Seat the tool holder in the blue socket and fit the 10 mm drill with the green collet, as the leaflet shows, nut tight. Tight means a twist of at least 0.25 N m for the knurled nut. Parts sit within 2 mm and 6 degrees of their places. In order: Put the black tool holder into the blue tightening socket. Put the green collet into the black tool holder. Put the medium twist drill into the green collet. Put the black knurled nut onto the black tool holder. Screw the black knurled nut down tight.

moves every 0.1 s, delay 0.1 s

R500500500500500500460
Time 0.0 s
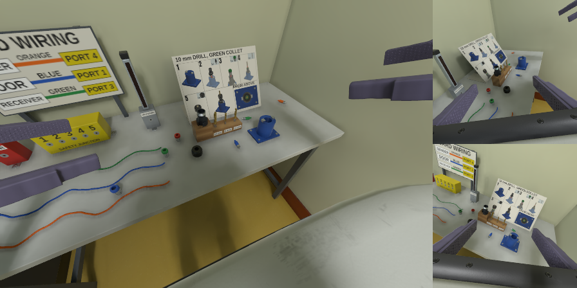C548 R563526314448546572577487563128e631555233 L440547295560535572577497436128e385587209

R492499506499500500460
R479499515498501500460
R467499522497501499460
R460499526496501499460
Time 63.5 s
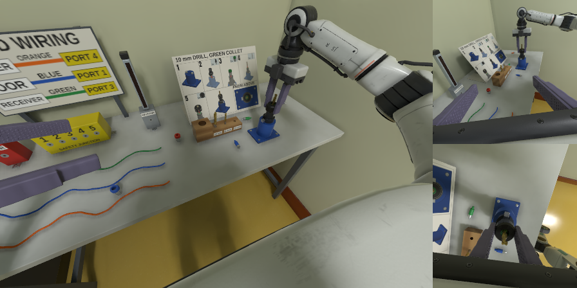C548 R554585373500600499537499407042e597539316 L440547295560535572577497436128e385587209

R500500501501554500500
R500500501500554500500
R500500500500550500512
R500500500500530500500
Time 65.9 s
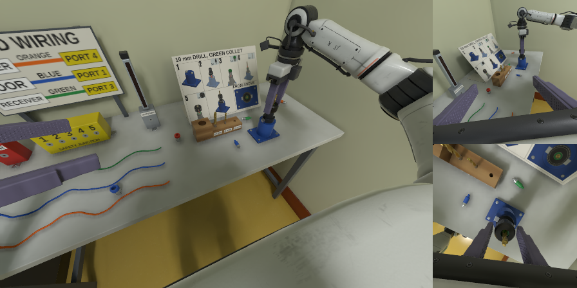C548 R554585373500600500565500576054e597538315 L440547295560535572577497436128e385587209

R500500500500448500500
R500500500500448500500
R500500500500448500500
R500500500500448500500
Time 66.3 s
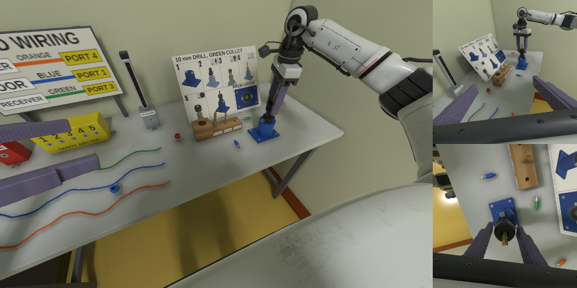C548 R554585373500600500491500600054e597538315 L440547295560535572577497436128e385587209

R500500500500448500500
R500500500500448500500
R500500500501448500500
R500500500501448500500e501497500
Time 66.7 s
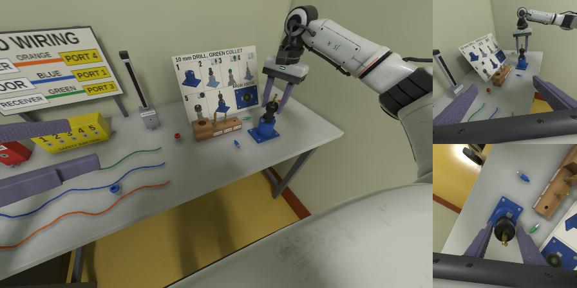C548 R554585373500600500422500562054e597538315 L440547295560535572577497436128e385587209

R500500500500448499500
R500500500500448499500
R500501500500452500500
R500500501500470500500
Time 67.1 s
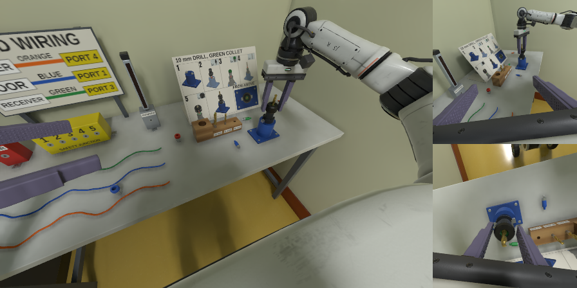C548 R554586373500600500401500488054e598537315 L440548295560535572577497436128e385587209

hold
R500500500500499500500
R500500499500500500460
R500500500500500500460
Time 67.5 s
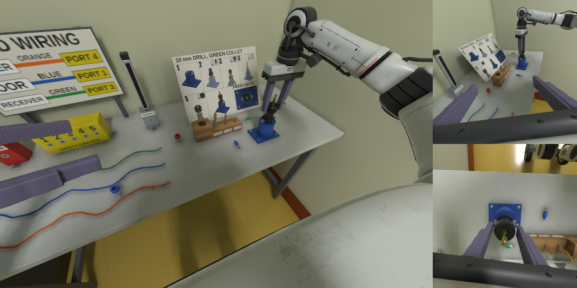C548 R554586374500600500404500470054e597537315 L440548295560535572577497436128e385587209

R500500500500501500460
R500500500500501500460
R500500500500500500490
R500500500500500500490
R500500500500500500490
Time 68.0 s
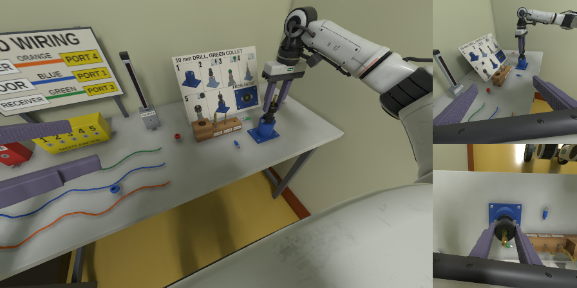C548 R554586374500600500404500471043e598537315 L440548295560535572577497436128e385587209

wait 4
R500500500500523500500
R500500500500546500500
R500500500500553500500
R500500500500553500500
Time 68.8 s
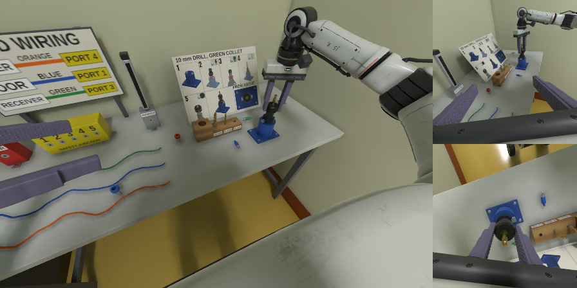C548 R554586374500600500401500515043e598538315 L440548295560535572577497436128e385587209

R500500500500553500500
R499500500500554500500e501498500
R499500500500554500500
R499500500500554500500
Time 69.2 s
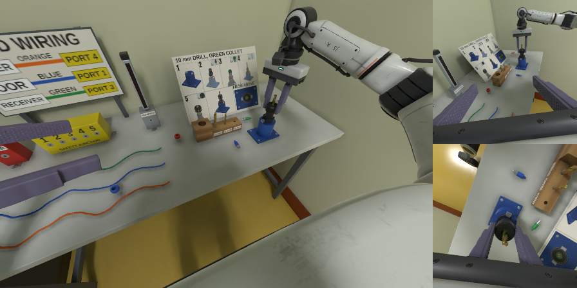C548 R554586374500600500444500583043e597538315 L440548295560535572577497436128e385587209

R499500500500554501500
R499500500500553501500
R499500500500553500500
R499500501500554500500
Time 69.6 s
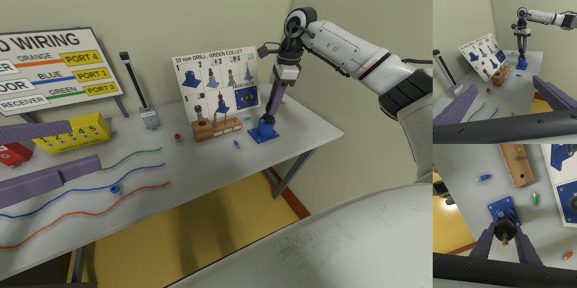C548 R554586373500600500523500597043e597538315 L440548295560535572577497436128e385587209

R499500501500554501500
R499500501500554501500
R499500501500553500500
R499500501500553500500e502498499
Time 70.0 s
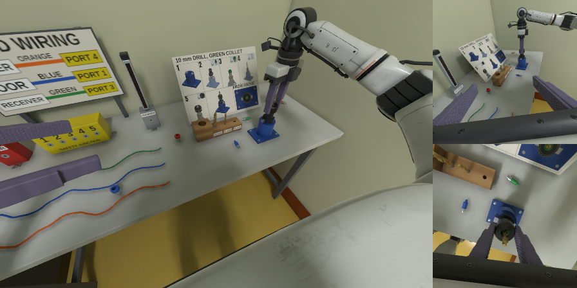C548 R554586373500600500587500549043e597539316 L440548295560535572577497436128e385587209

R499500501501554501500
R500500501501554500500
R500500501500554500500
R500500501500554501500
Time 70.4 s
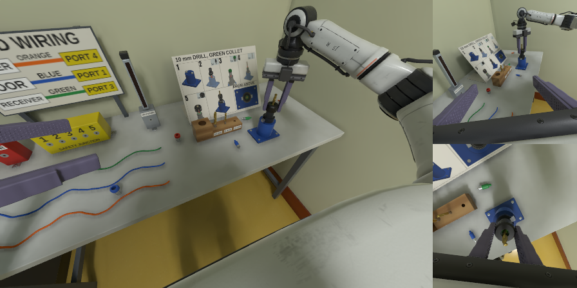C548 R554586373500600500595500469043e597538315 L440547295560535572577497436128e385587209

R500500501500554500500
R500500501500554500500
R500500501501554500500
R500500501501552500500
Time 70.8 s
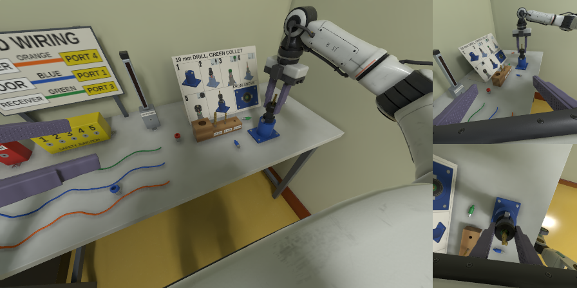C548 R554586373500600500541500409043e597539316 L440547295560535572577497436128e385587209

R500500501500544500500
R500500501500534500500
R500500501500519500500
R500500500500507500500
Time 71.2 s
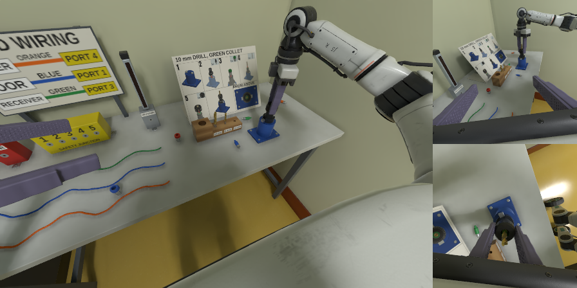C548 R554586373500600500484500401044e597540316 L440547295560535572577497436128e385587209

hold
hold
R500500500500511500500
R500500500500519500500
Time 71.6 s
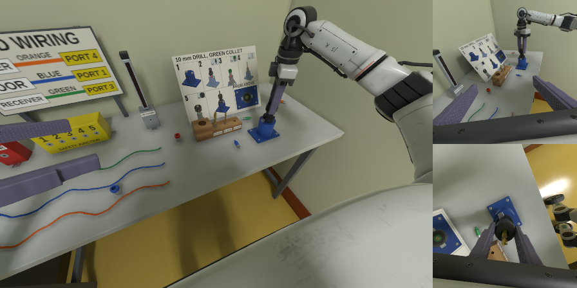C548 R554586373500600500479500402044e597540316 L440547295560535572577497436128e385587209

R501500500500514500500
hold
hold
R500500500500511500500
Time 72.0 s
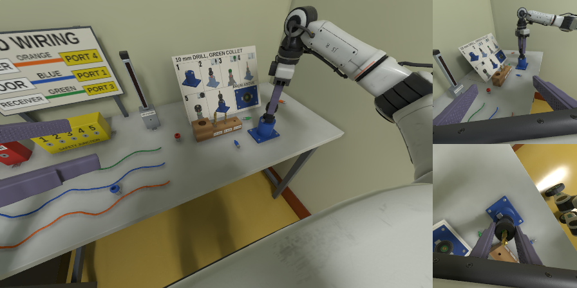C548 R554586373500600500464500407043e597540316 L440547295560535572577497436128e385587209

R500500500500520500500
R500500500500514500500
hold
R500500500500503500500
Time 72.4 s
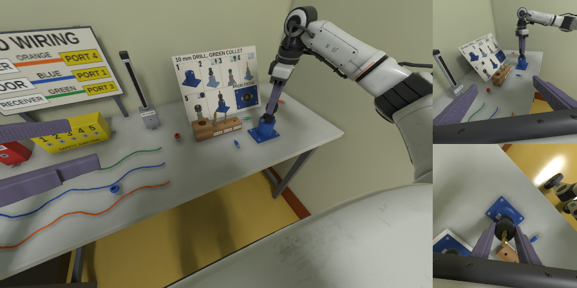C548 R554586373500600500449500414042e597540316 L440547295560535572577497436128e385587209

hold
R500500500500503500524
hold
hold
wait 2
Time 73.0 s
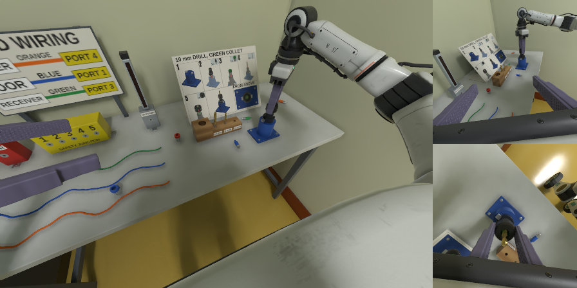C548 R554586373500600500448500415052e597540316 L440547295560535572577497436128e385587209

hold
R500498500
R500485500
R500471500e496481502 Le500500500
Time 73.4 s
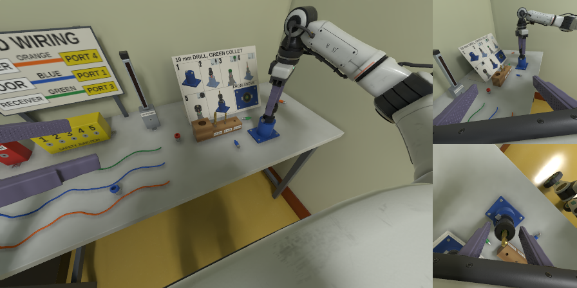C548 R554585373500600500446500416066e597540316 L440547295560535572577497436128e385587209

R500462500e496470502
R500459499501500499500e497468500 Le501501502
R498461494505500498500e502470495
R497465491508500497500e508477491
